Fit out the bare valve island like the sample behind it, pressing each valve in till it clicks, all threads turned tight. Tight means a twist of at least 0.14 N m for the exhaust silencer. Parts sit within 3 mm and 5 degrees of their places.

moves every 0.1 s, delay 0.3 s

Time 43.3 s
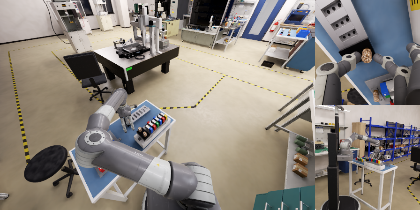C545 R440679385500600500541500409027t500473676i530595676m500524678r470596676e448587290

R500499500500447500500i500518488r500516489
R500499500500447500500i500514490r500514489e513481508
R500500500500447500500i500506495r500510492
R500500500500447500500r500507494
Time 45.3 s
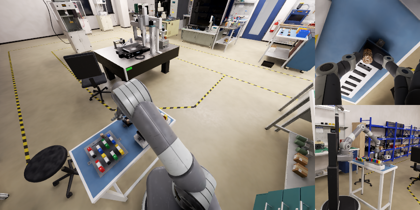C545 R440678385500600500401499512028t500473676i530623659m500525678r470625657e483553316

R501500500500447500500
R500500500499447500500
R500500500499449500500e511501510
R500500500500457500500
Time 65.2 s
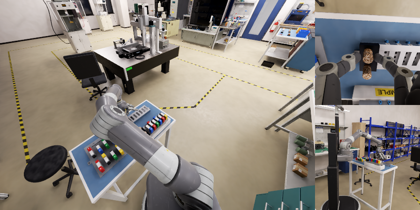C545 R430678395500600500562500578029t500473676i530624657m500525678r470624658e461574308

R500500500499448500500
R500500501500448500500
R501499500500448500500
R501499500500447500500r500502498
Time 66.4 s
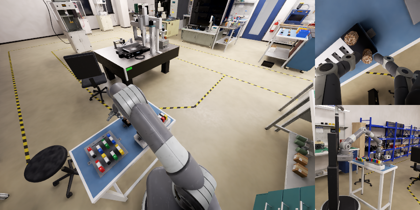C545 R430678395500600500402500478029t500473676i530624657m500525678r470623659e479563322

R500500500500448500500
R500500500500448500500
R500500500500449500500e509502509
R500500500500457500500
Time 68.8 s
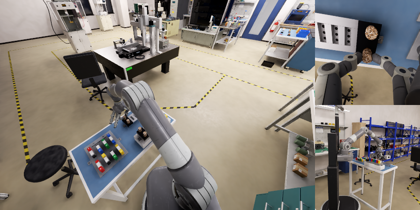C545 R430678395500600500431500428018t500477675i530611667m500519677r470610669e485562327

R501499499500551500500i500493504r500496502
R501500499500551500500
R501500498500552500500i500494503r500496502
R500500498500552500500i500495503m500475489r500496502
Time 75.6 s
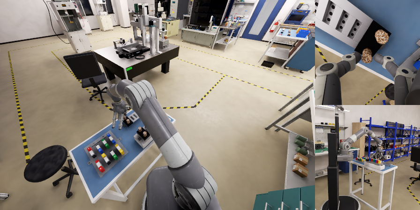C545 R430678395500600500487500401028t500473676i530624657m500525678r470623659e487562329

R500500500500495500500
hold
hold
R501499500500501500500t500505500m500496500r500502498
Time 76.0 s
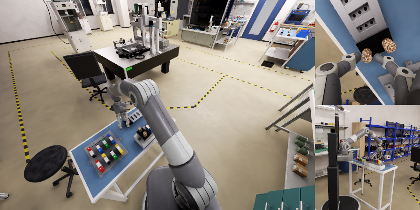C545 R430678395500600500528500404028t500473676i530624657m500525678r470623659e491563332

R501499500500502500500
R500499500500503500500t500505500m500496500
R500499500500505500500t500499500m500496500
R500500500500511500500t500502499m500499500
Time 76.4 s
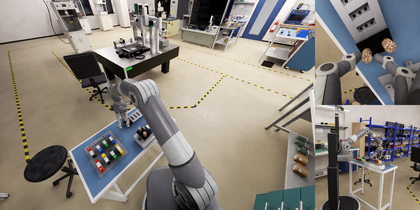C545 R430678395500600500527500404025t500474676i530624657m500523678r470622659e491562332

R500500500500519500500t500508497i500498502m500490496r500501499
R500500500500533500500t500515495i500494505m500481493r500497502
R501500500500546500500t500519493i500493506m500475489r500493505
R501499499500551500500i500492506r500492506
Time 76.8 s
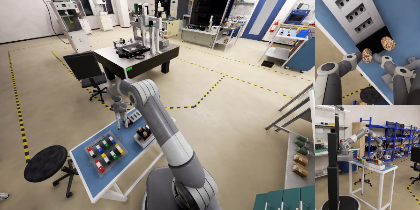C545 R430678395500600500513500401022t500475676i530624657m500521678r470622659e490562332

R501499499500552500500i500492506r500495504
R501499499500552500500i500492506r500498501
R501499499500552500500i500492505
R500499499500552500500i500492505r500499500e486501487
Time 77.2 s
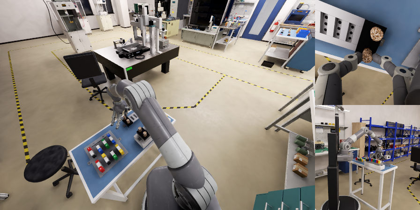C545 R430678395500600500446500416018t500478676i530616664m500519677r470610669e487562329

R500499499500552500500i500492505r500495503
R500499498500552500500i500492505m500475489r500493504
R500499498500552500500i500492504r500493504
R500499498500551500500
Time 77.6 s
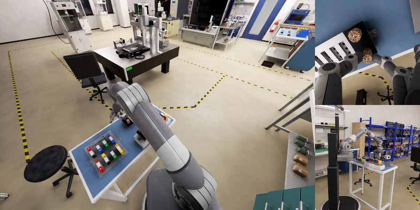C545 R430678395500600500402500481018t500478676i530607670m500519677r470608670e481563324

R500499499500551500500r500496502e485505487
R500499499500552500500i500496501r500496502
R500499498500552500500
R500499499500552500500
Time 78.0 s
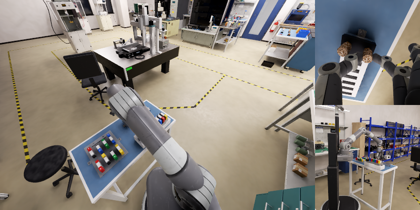C545 R430678395500600500418500558018t500478676i530598675m500520677r470601674e476564320

R500499499500552500500
R499499499500552500500r500498501
R499500499500551500500e485512488
R499499499500551500500
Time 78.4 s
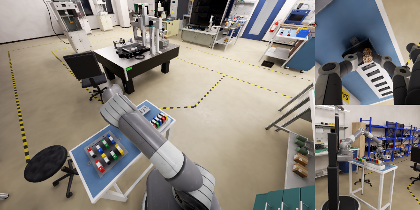C545 R430678395500600500486500599018t500478676i530594676m500520677r470598675e470567315

R500499499500552500500
R500500499500552500500
R500500499500552500500
R500500500500552500500e486517491
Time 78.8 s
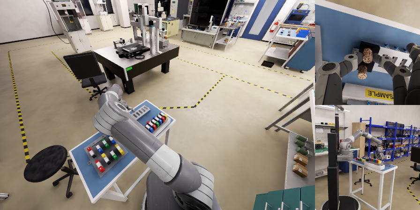C545 R430678395500600500561500579018t500478675i530594676m500520677r470597676e464571310

R500500500500551500500
R500500500500551500500
R500500500500552500500
R500500500500552500500
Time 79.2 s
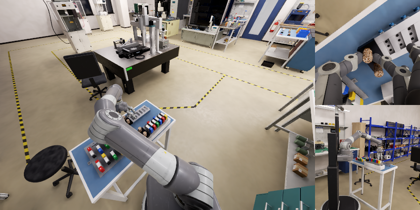C545 R430678395500600500600500510018t500478675i530594676m500520677r470597676e458578306

R500500500500552500500e490520492
R500500499500551500500
R500500499500552500500
R501500499500552500500
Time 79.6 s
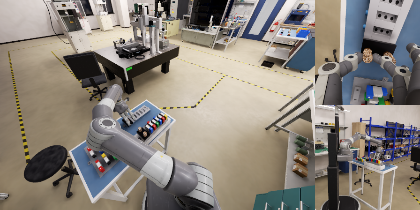C545 R430678395500600500576500435018t500478676i530594676m500519677r470597676e453585302

R501500500500550500500
R501500499501543500500e493519495
R501500499501534500500e493523494
R501500499500519500500e496518497
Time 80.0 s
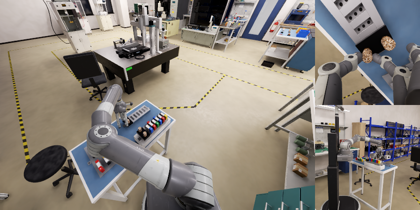C545 R430678395500600500506500400018t500478676i530594676m500519677r470597676e450594300

hold
hold
hold
R500499500500500500500
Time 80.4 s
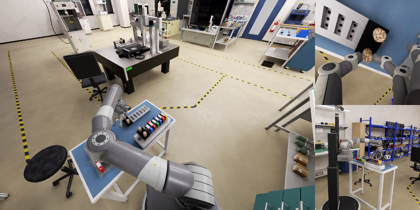C545 R430678395500600500465500406018t500478676i530594676m500519677r470597676e447602298

hold
hold
hold
R500500500500500500500
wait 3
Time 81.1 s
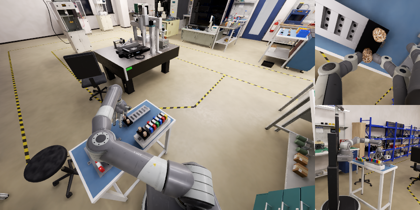C545 R430678396500600500464500407018t500478676i530594676m500519677r470597676e447602298

R500500499500499500500t500512496m500482493
R501500499500496500500t500503499m500495498
R501500499500492500500t500499500m500501500
R501500499500486500500t500498500m500502500
R501500500500470500500t500497500m500503500
R500500500500454500500
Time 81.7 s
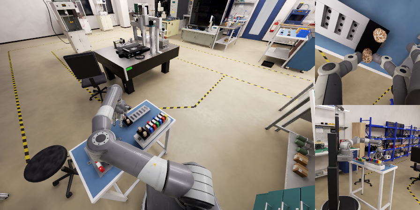C545 R430678395500600500469500405020t500477676i530594676m500520677r470597676e447602298

R500499500500448500500i500502499m500502500r500502499e506480504
R500499500500447500500i500512494r500512494
R500499500500446500500i500520489r500517490
R501499500500446500500m500501501r500515491e508481505
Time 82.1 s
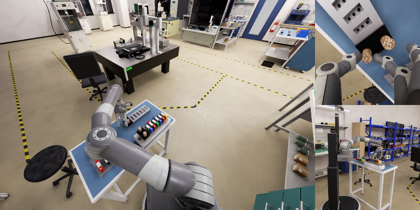C545 R430678395500600500522500402026t500474676i530595676m500523678r470597676e449596299

R502501501500447500500i500513491m500502501
R500501500500447500500i500509494m500503501r500506495
R500500500500447500500i500507495r500505496
R500499499500447500500t500499500i500506495m500501500r500505496e510483507
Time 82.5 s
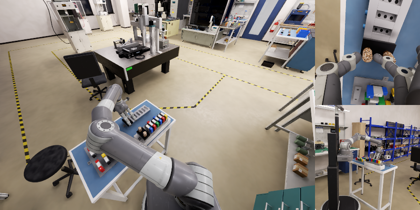C545 R430678395500600500587500451026t500473676i530613666m500523678r470611668e452587301

R501499500500447500500i500504497r500506495
R500499500500447500500
R500499500500447501500i500502498r500512490e512486509
R500500500500446500500i500501499
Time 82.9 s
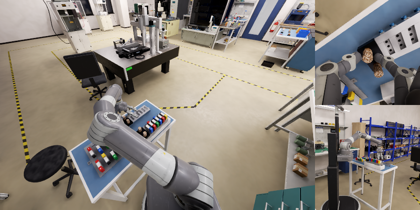C545 R430678395501600500595500531029t500473676i530621660m500525678r470614666e457580305

R501500500500447500500
R500499500499447500500r500504497
R501499500500447500500
R500500500500447500500e512491509
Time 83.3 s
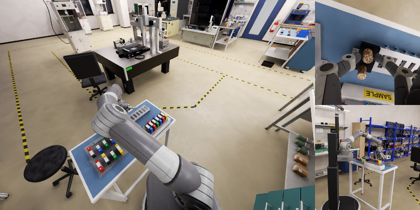C545 R430678395500600500540500592029t500473676i530624657m500525678r470623659e462573309

R500500499500447500500
R501500500500447500500
R501499501500447500500
R501500500500447500500
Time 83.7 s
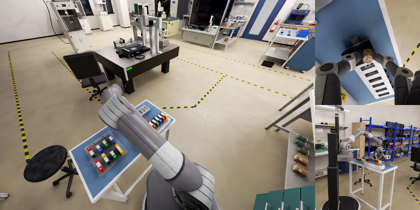C545 R430678395500600500460500591029t500473676i530625657m500525678r470624657e468568314

R500500500500447500500e511496510
R500499500500447500500
R500500500500447500500
R501500500500447500500
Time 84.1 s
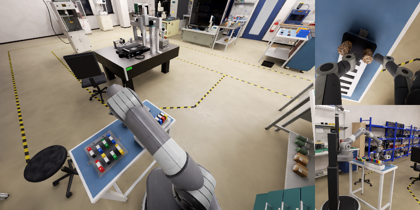C545 R430678395500600500405500532029t500473676i530625657m500525678r470625657e475564319

R500500500500447500500
R500500500500447500500e510499510
R500500500500447500500
R500500500500449500500
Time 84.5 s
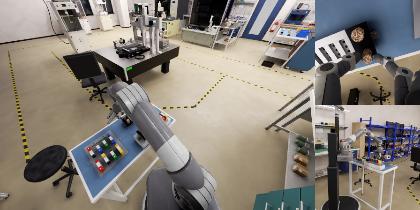C545 R430678395500600500413500451029t500473676i530625657m500525678r470625657e481562324

R501500500500456500500
R500500500500466500500
R500500500500482500500
R500500500500495500500
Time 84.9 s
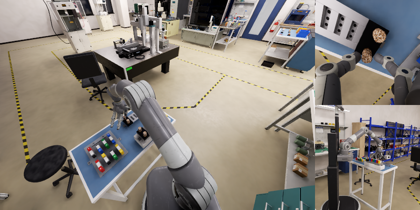C545 R430678395500600500475500403029t500473676i530625657m500525678r470625657e486562328

hold
hold
R500499500500502500500t500505500m500495500
hold
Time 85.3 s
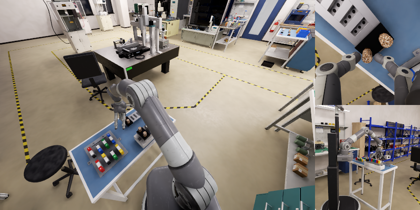C545 R430678395500600500498500400029t500473676i530625657m500525678r470625657e489562330

R500499500500503500500t500505500m500495500
R500500499500505500500t500501500m500494500
R500500499500511500500t500504499m500494498
R500500500500519500500t500510496i500494505m500485494r500494505
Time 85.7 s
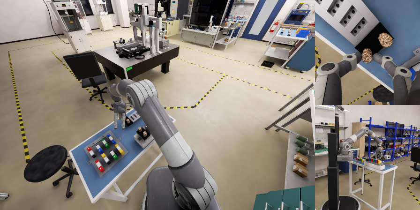C545 R430678395500600500496500400023t500476676i530625657m500522678r470625657e489562330

R500500500500533500500t500517493i500493506m500477489r500493506e490501492
R500500500500547500500t500519493i500493506m500475489r500493506
R500499499500552500500i500492506m500475489r500492506
R501499499500553500500t500518493i500492506r500492506
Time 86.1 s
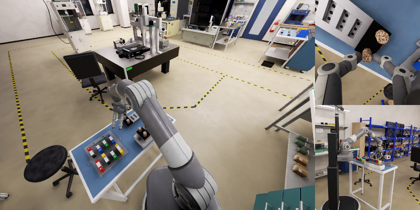C545 R430678395500600500472500404020t500476676i530622659m500519678r470622659e487562329

R501499499500553500500i500492506r500492506
R501499499500553500500i500492505r500492505e485503488
R501499499500553500500i500492505r500492505
R500499498500553500500i500492505r500492505
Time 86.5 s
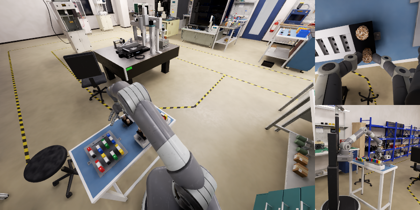C545 R430678395500600500411500453019t500477676i530613666m500519678r470613666e482562325

R500499498500553500500i500492505r500492505
R500499498500553500500
R500499498500553500500e485507488
R500499498499553500500
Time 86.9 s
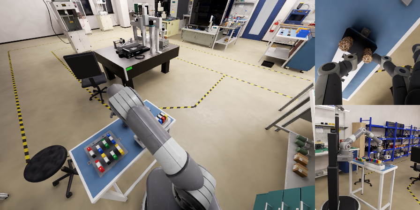C545 R430678395500600500406500534019t500477676i530604672m500519678r470604672e476564320

R500499498500553500500
R499499498500553500500e485509487
R499499498500553500500
R499500499500553500500
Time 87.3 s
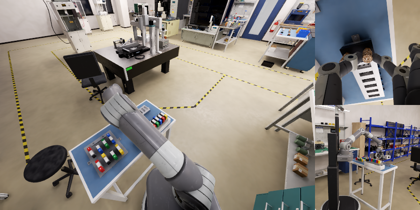C545 R430678395500600500461500592019t500478676i530599675m500520678r470599675e470567315

R499500499500552500500
R499499499500552500500e486514489
R499500499500553501500
R499500499500553501500
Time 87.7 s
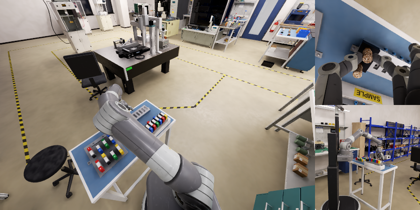C545 R430678395500600500541500591019t500478676i530599675m500520678r470599675e464571310

R499499499500553500500
R499500499500552500500e487518491
R499500499500547500500
R500499500500540500500
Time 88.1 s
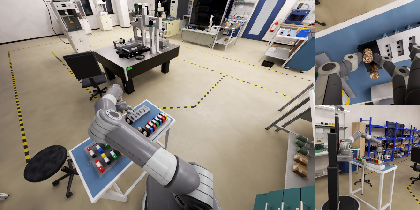C545 R430678395500600500595500532019t500478676i530599675m500520678r470599675e458577306

R500499501500534501500
R500500500500530501500
R500500500500527500500
R500500500500523500500e495511497
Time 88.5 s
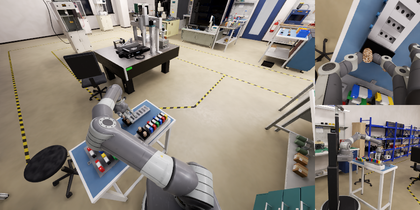C545 R430678395500600500594500465018t500478675i530599675m500520678r470599675e454584302

R500500499500513500500
R499500498500505501500
hold
hold
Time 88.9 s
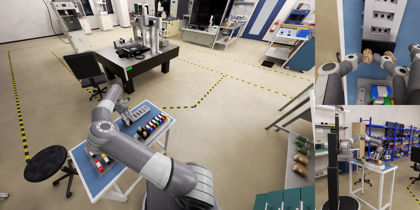C545 R430678396501600500575500433018t500478675i530599675m500520678r470599675e451588301

R499501498500517500500
R499501498500533500500
R500500499501533501500
R502500500501527501500
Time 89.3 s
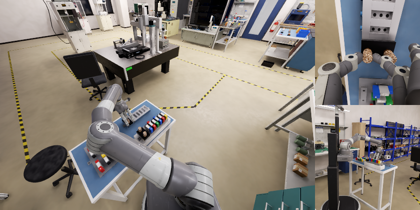C545 R430678395500600500571499429018t500478675i530599675m500520678r470599675e451589301

R503500501500516500500
hold
hold
hold
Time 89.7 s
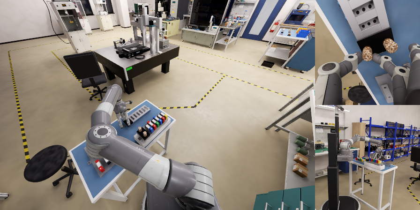C545 R429678395499600500533500406017t500478675i530599675m500519678r470599675e450593299

Re502494502
Re506484504
Re509478506
R505501501e511477508
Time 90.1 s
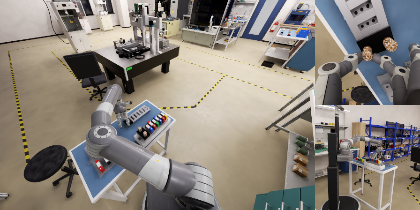C545 R429678395500600500531500405017t500478675i530599675m500519678r470599675e450594299

Re511479508
Re512480509
Re512482510
Re513482510
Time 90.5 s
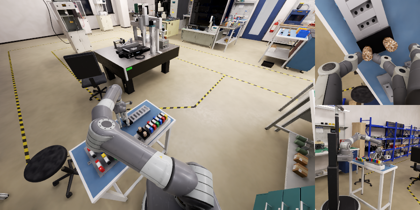C545 R429678395499600500532500405017t500478675i530599675m500518677r470599675e453586302

Rt500511496m500482493e512484509
Rt500503499m500495498
Rt500499500m500501500
Rt500498500m500502500
